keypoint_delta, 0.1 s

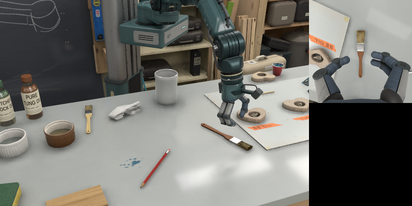R 227 474 774, 16 98 -9, -73 6 -68, 42, tips 0 -29 109, 10 27 109, -10 27 109. Camera 548, -1 47 88, 100 2 0

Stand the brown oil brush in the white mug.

R511508501495504490485497488t500494504i500499500m500499500
